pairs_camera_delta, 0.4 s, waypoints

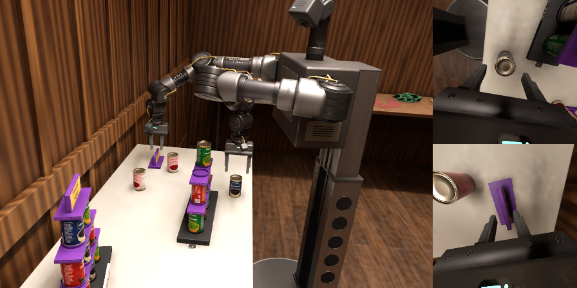R -290 14 1709, -5 93 37, -100 -5 -1, 36. L 85 104 1447, -5 93 37, -99 -8 6, 75. Base. Camera 750, 6 -93 -37

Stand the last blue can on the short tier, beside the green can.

R: position x=+1 y=+0 z=-1 rotation rx=+0.1 ry=+0.0 rz=+0.1 | L: position x=-4 y=+56 z=+21 rotation rx=+0.1 ry=-0.8 rz=-0.1 | base forward=+0 left=+0 turn_left=+0.0
